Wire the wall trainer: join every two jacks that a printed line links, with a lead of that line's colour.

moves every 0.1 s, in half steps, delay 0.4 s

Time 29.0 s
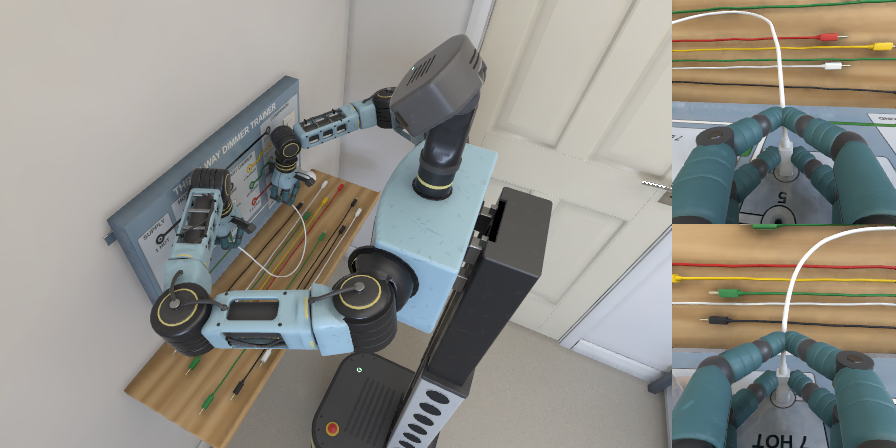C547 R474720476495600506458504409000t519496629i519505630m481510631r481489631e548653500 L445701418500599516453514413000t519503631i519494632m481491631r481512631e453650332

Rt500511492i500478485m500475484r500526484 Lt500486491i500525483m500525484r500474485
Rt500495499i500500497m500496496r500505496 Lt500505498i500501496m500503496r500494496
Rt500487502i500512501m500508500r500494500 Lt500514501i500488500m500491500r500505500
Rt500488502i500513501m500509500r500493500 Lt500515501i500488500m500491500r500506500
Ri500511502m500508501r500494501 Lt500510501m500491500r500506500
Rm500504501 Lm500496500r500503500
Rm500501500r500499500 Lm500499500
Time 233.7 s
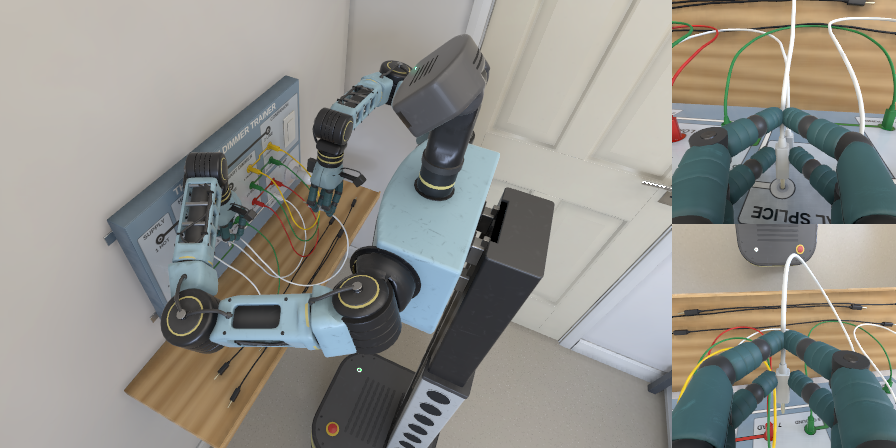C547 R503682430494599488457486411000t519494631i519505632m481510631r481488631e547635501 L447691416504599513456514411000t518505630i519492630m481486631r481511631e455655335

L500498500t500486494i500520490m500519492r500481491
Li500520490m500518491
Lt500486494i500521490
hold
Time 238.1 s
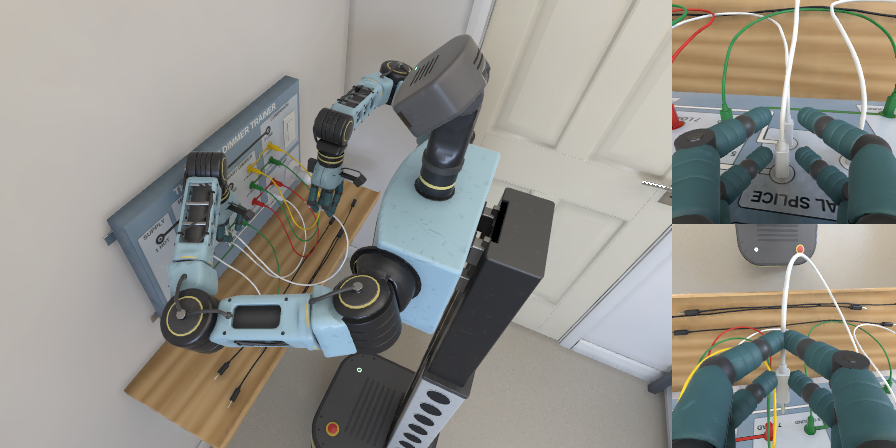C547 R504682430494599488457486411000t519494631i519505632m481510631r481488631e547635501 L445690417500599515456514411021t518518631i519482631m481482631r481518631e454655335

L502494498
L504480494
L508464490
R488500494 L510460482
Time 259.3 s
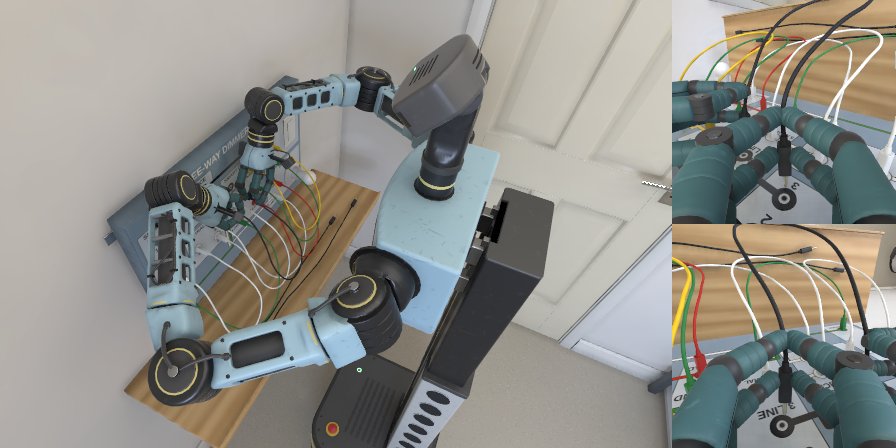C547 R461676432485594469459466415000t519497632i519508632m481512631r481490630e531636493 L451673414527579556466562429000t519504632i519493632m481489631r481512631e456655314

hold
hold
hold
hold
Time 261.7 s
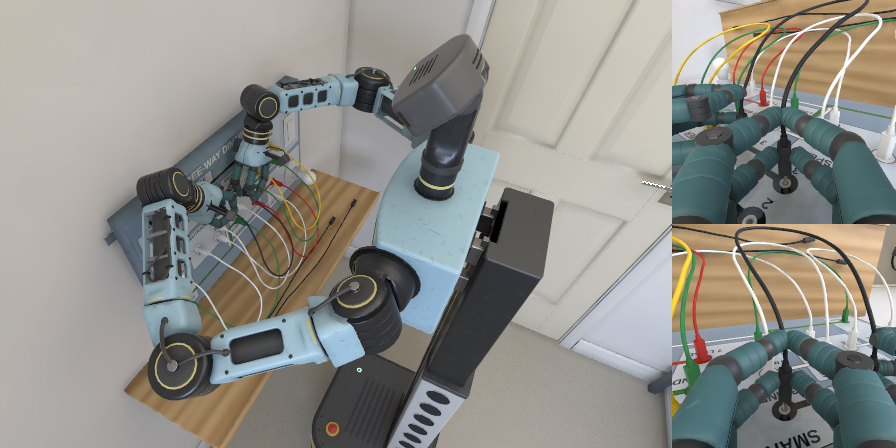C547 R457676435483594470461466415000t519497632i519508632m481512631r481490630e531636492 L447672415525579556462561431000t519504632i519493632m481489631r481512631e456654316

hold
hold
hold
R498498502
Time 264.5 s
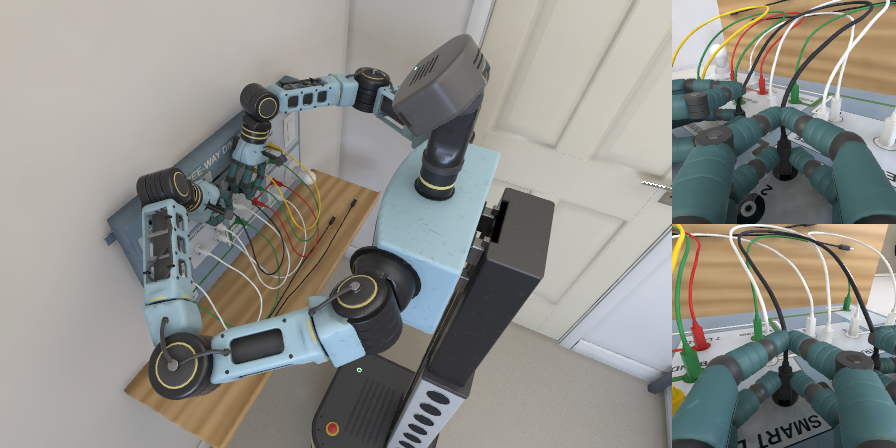C547 R454676437479594472461466415000t519498631i519507632m481512630r481490630e530636492 L444672417521579558462561431000t519503631i519494632m481490631r481511630e456655317

hold
hold
hold
Rt499521485i500465474m500468479r500531479 Lt500479486i500534475m500532479r500468479
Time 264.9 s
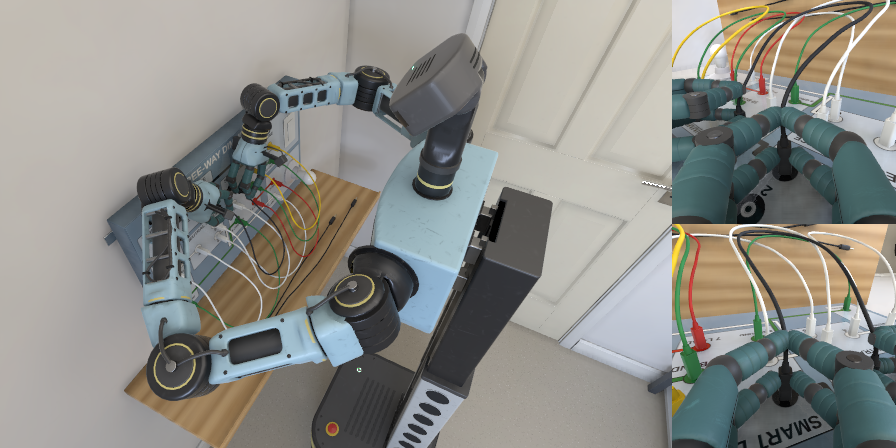C547 R454676437478594472461466415000t519498631i519507632m481512630r481490630e531635492 L444672417521579558462561431000t519503631i519494632m481490631r481511630e456654316

Rt499503495i500486490m500485493r500513493 Lt500496495i500513490m500514492r500485492
Rt500487499i500506498m500503500r500495500 Lt500512500i500493499m500496500r500503500
Rt500484500i500511500m500506501r500492501 Lt500514501i500488500m500492501r500507501
Rt500486501i500511501m500507501r500491501 Lt500515501i500486501m500492501r500507501
Rt500493501 Lt500507500i500492500
Rt500499500m500502500r500497500 Lt500502500i500497500m500498500r500502500
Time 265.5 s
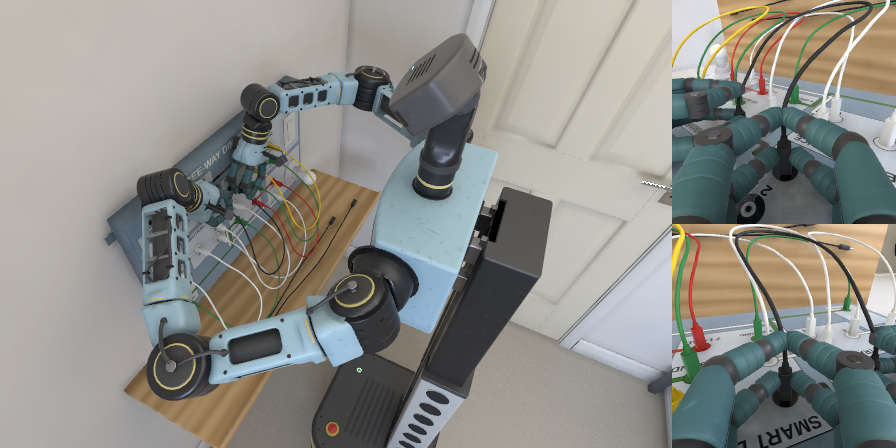C547 R454676437478594472461466415000t519496630i519507631m481512630r481490630e531635492 L444672417521579558462561431000t519505630i519494631m481489631r481512631e456654316

Rr500500499 Lt500499500
Rm500499500r500501500
Lt500499500
L506496496
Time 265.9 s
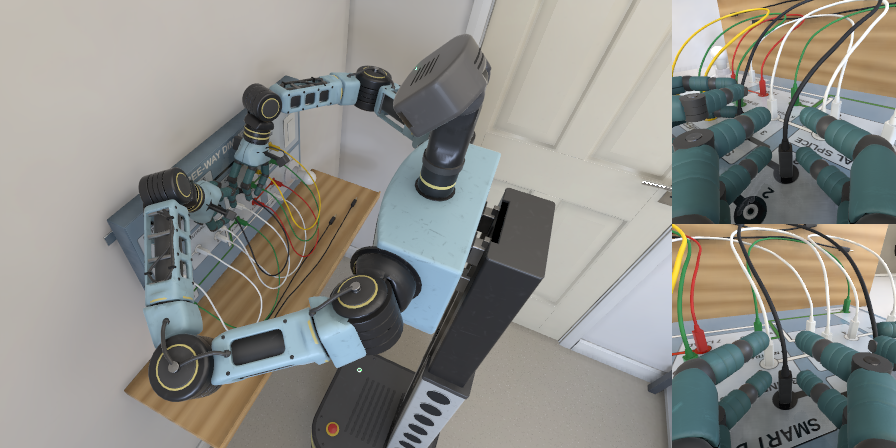C547 R455676436478594472461466415020t519481631i519517631m481519631r481481631e531635492 L445672417521579558462561431021t519519631i519482631m481481631r481519631e456655316

R506494500 L506496494
R510480502 L504486484
R518464506 L503472474
R534458517500506498500 L501478454498494500500
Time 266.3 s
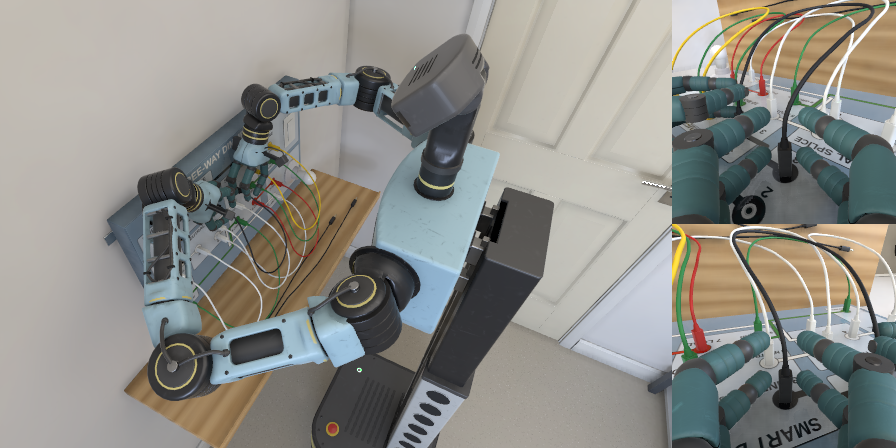C547 R455676436478594472461466415019t519482631i519518631m481518631r481482631e531635492 L444672417521579558462561431020t519518631i519482631m481482631r481518631e456654316

R553462527500514496500 L502496436494488498500
R579470544502526494500 L504522414488478496500
R599476559502534490500 L509540396486470494500
R610482571502540488500 L511554386482464492500
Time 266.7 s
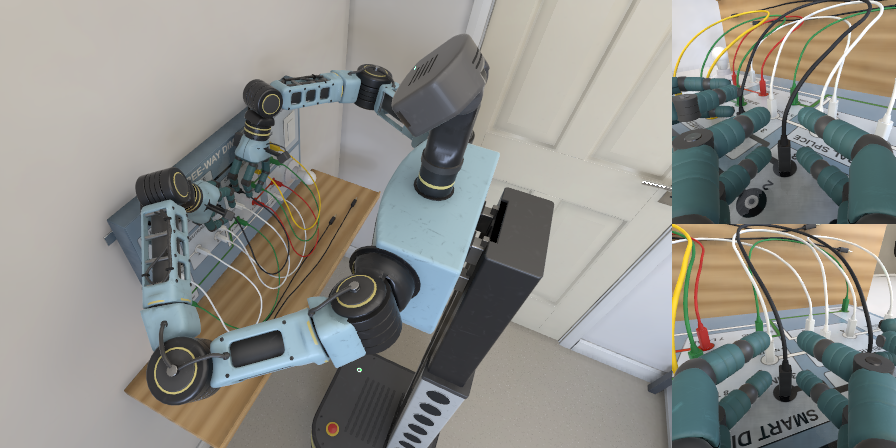C547 R456673437478594472461466415019t519482631i519518631m481518631r481482631e532634493 L444669414520579558462561431020t519518631i519482631m481482631r481518631e456654315

R616490579500544488500e615496541 L513562382482462492500
R614504585502544488500e625498535 L513570382480460491500
R610516589502546486500 L513576384480460489500
R604530589502544486500 L513580386480460489500
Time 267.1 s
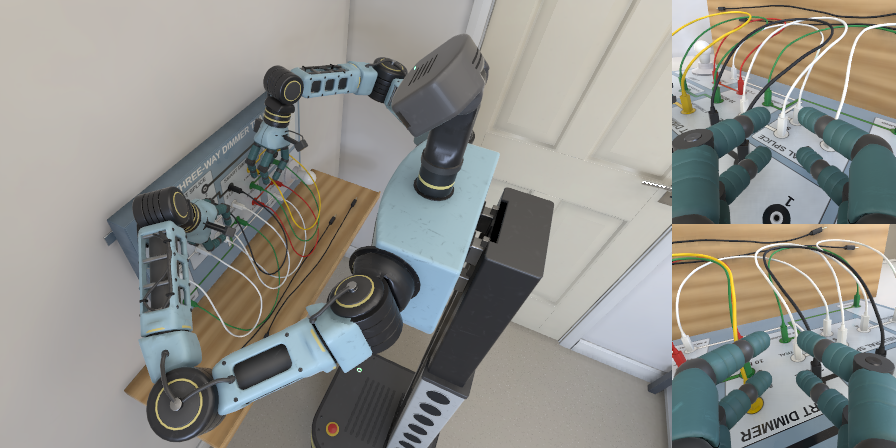C547 R471667446478595477445468423019t519482631i519518631m481518631r481482631e546632500 L445674397514582555475557422020t519518631i519482631m481482631r481518631e462653298

R596542590500546486500 L513584388480460489500
R588556588500546486500 L513586392480460491500
R582568586500546486500 L515588394478460491500
R576582580502544486500 L515592398478460491500
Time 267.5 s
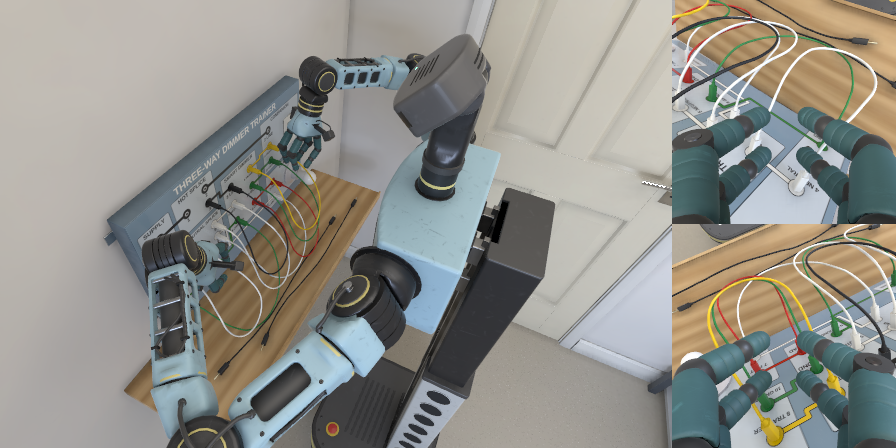C547 R489669461478596483425473439019t519482631i519518631m481518631r481482631e567633505 L446687378506587549498549413020t519518631i519482631m481482631r481518631e474647281

R570594574502544486500 L516596402478458491500
R562606562504544488500 L518596410480458491500
R557616551504546488500 L522596421480458491500
R551622537504544488500 L526594437480460491500
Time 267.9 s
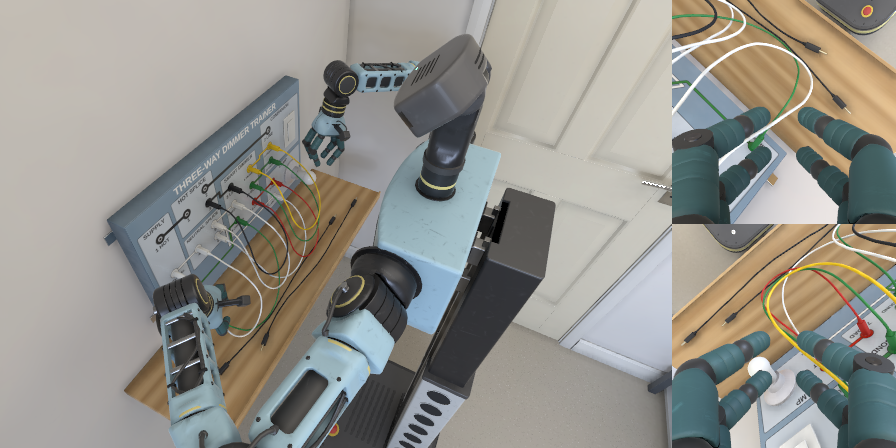C547 R501678474481597488412478458019t519482631i519518631m481518631r481482631e581635505 L448700362501591541518540410020t519518631i519482631m481482631r481518631e482641273

R545628523502544488500 L529592453480460491500
R540632509502542490500 L533586473480462491500
R534634497502540490500 L532582491480462493500
R528634485502540490500 L532578515482462494500
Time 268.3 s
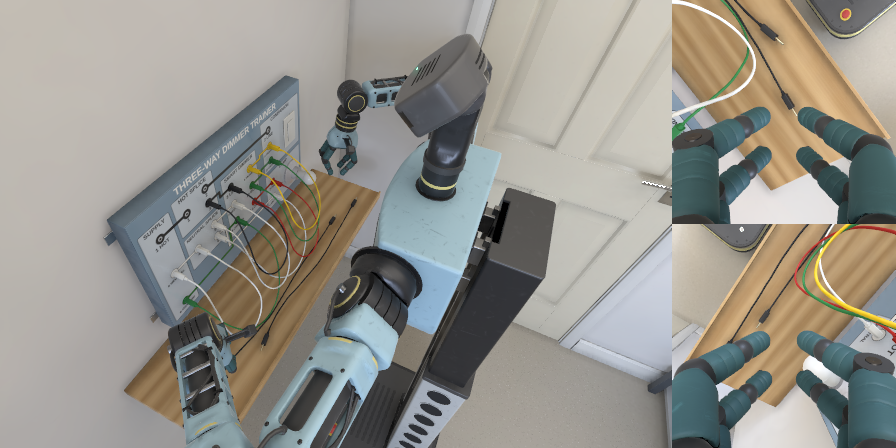C547 R512696484486599493403485482019t519482631i519518631m481518631r481482631e594637502 L451716347497595530541529414020t519518631i519482631m481482631r481518631e488635270

R521634475502540490500 L529574535482460494500
R503628472502542490500e430540514 L515570558482458492500e453606557
R483618474502540490500 L498562578480458491500e446614577
R458594487502538492500 L472550587482462494500
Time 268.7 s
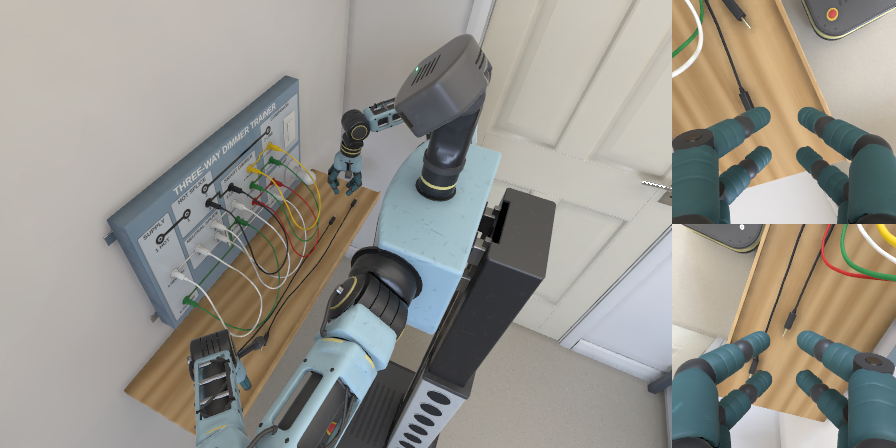C547 R518721486492600497401492509019t519482631i519518631m481518631r481482631e593640502 L456733343496598517563516424020t519518631i519482631m481482631r481518631e485642272

R444568503502532492500 L452536585484466494500
R444540511502524496500 L448522565488474496500
R456520513500516498500 L459510543492484498500
R474506507 L477502521496492500500
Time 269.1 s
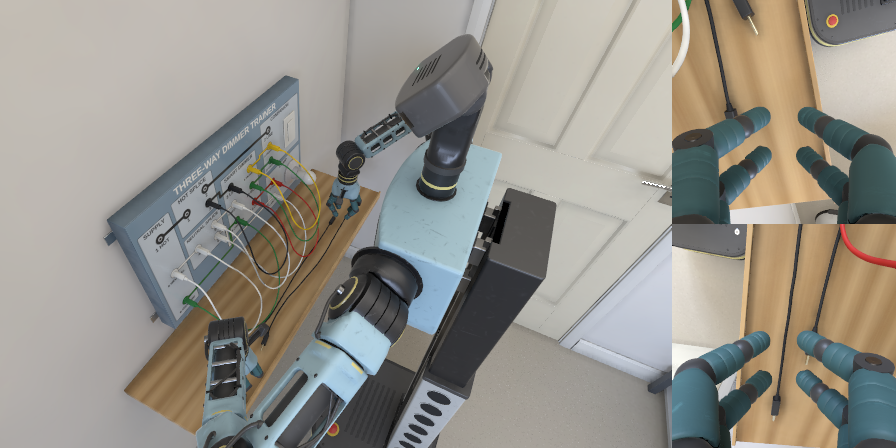C547 R518739482497600499404497529019t519482631i519518631m481518631r481482631e584646504 L457743352498600508578506438020t519518631i519482631m481482631r481518631e480656279

R488500504500504500500 L490498508
L498498502
hold
hold
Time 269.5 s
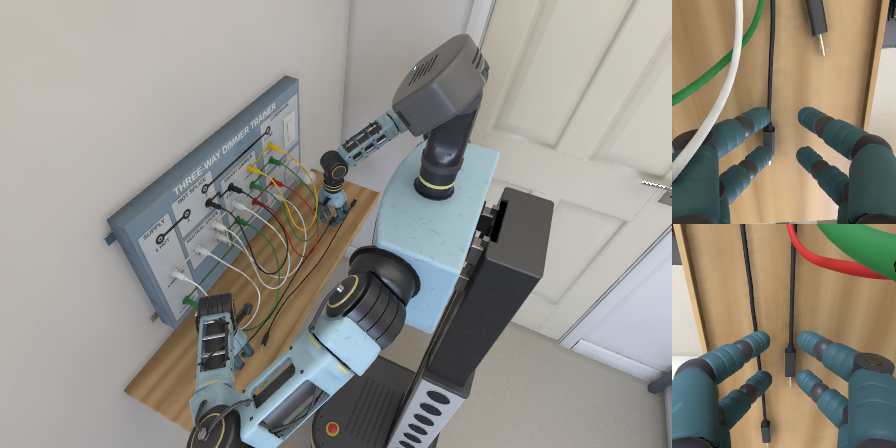C547 R509747484500600500410500543019t519482631i519518631m481518631r481482631e571652504 L449747363501600500586499450020t519518631i519482631m481482631r481518631e472669293

hold
hold
R502498500 L500500498
hold
hold
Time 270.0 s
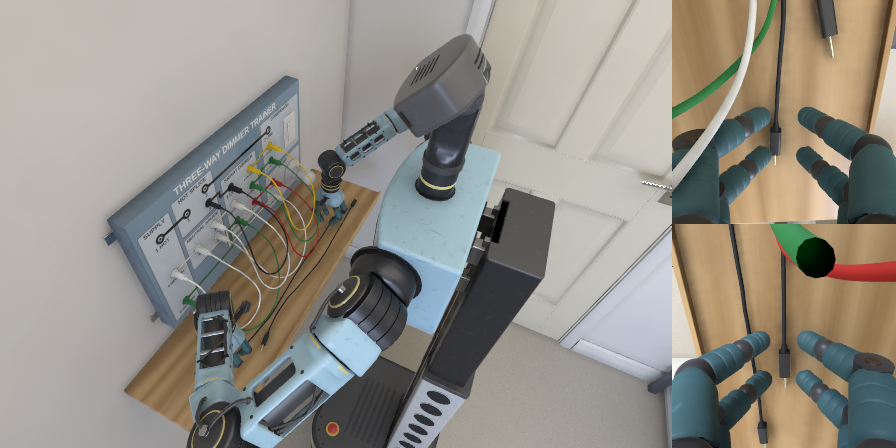C547 R508747484500600500410500543019t519482631i519518631m481518631r481482631e570652504 L448747363500600500587500450020t519518631i519482631m481482631r481518631e472669294

L500500500
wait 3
R506508498498492502500 L498506498502510498500
R508518496496484502500 L494514496504518498500
R510534494496480504500 L492530496504524496500
R508542494496484502500 L494540494504524498500
R506538496498490502500 L496540496
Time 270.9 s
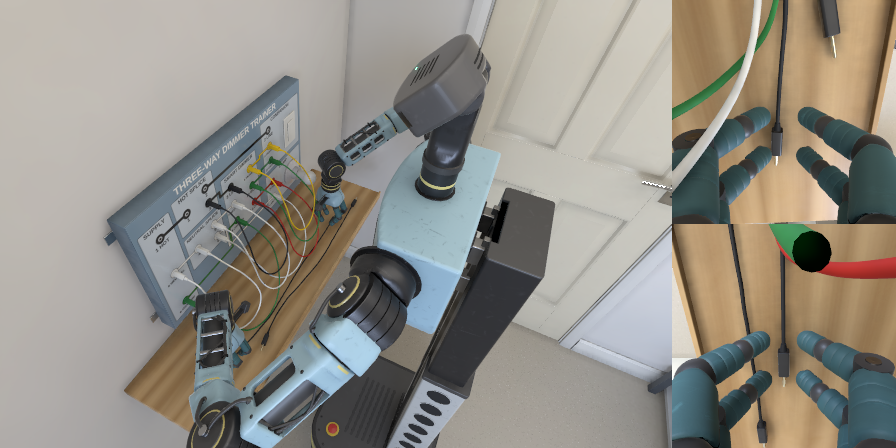C547 R508747484500600500410500543019t519482631i519518631m481518631r481482631e570652504 L448747363500600500587500450020t519518631i519482631m481482631r481518631e472669294

R504528498 L500530498502510500500
hold
L502506500
hold
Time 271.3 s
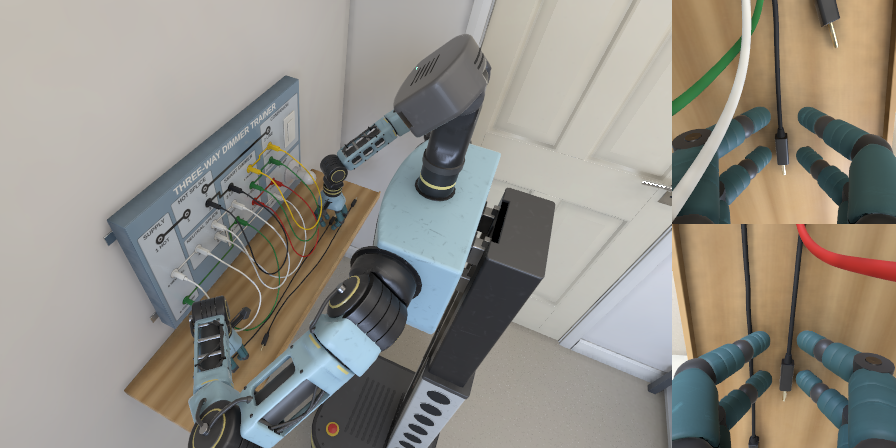C547 R509753483499600498406500534019t519482631i519518631m481518631r481482631e570654503 L447752363502600502579499439020t519518631i519482631m481482631r481518631e472670295

hold
hold
Lr500499500
hold
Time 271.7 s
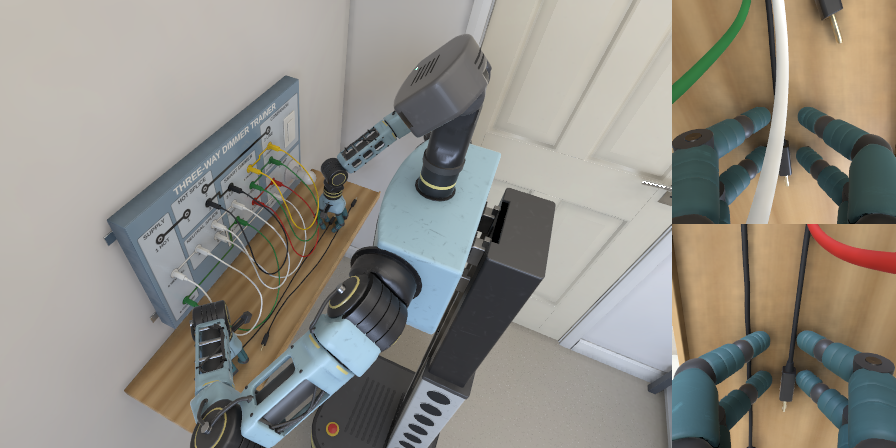C547 R509755483499600498406500533019t519482631i519518631m481518631r481482631e569655503 L447755363502600503578500437020t519518631i519482631m481482631r481518631e472671296

hold
hold
hold
hold
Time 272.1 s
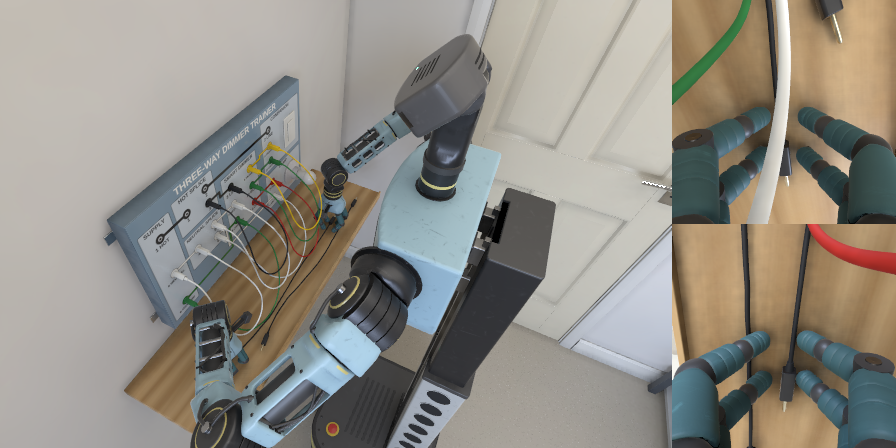C547 R509755483499600498406500533019t519482631i519518631m481518631r481482631e569655503 L447755363502600502578500437020t519518631i519482631m481482631r481518631e472671296

hold
hold
hold
Rt500504500i500495500m500495500r500504500 Lt500495500i500504500m500505500r500495500
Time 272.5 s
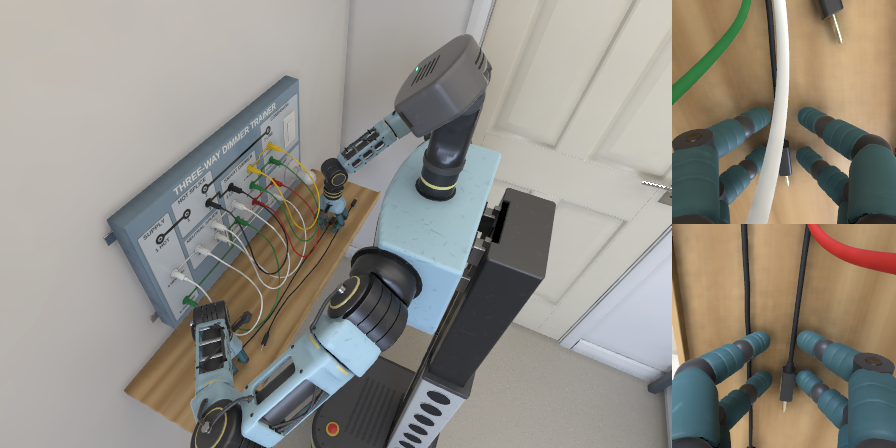C547 R509755483499600498406500533019t519482631i519518631m481518631r481482631e569655503 L447755363502600502578500437020t519518631i519482631m481482631r481518631e472671296

Rr500505500
Rt500504500i500495500m500495500 Lt500495500i500504500r500495500
Rt500504500i500495500m500494500r500505500 L502502498t500495500i500504500m500505500r500495500
Rt500504500i500495500r500505500 Lt500495500i500504500m500505500r500495500
Rt500504500i500495500m500494500r500505500 Lt500495500i500504500m500505500r500495500
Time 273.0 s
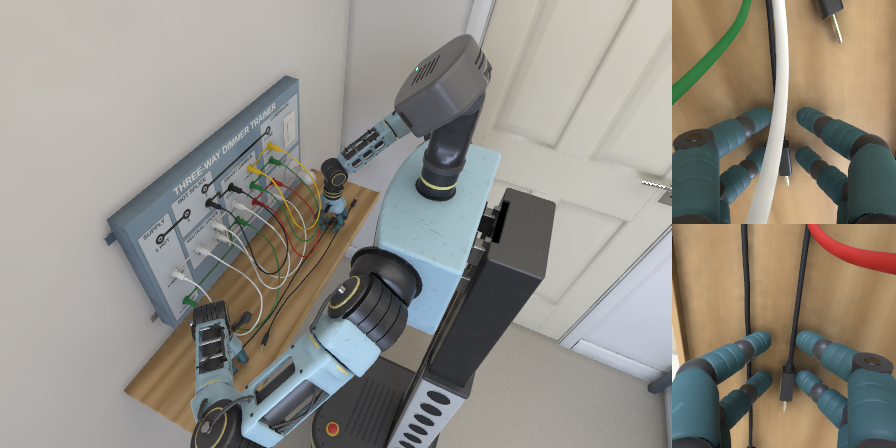C547 R509755483499600498406500533016t519484631i519516631m481517631r481483631e569655503 L447755363502600502578500437016t519516631i519483631m481483631r481517631e472671296

Rt500504500i500495500m500498499r500501500 Lt500495500i500504500m500501500r500499500
Rt500504500i500495500 Lt500495500i500504500m500500499r500500499
Rt500504500i500495500r500499499 Lt500495500i500504500
Rt500504501i500494500m500498500r500499500 Lt500495500i500505500
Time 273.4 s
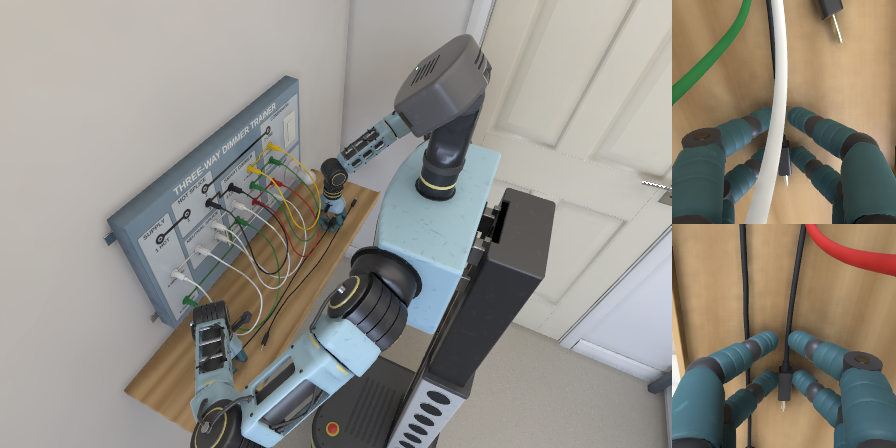C547 R509755483498600498405499533005t519489631i519510631m481514632r481488631e569655503 L447755363502600502578500437005t519510631i519488631m481487631r481513632e472671296

Rt500505500i500494499m500499500 Lt500495500i500505500
Rt500506499i500494499 Li500506499m500499500
Rt500505498i500493497m500495499r500504499 Li500508499
Rt500509495i500485493m500488495r500512495
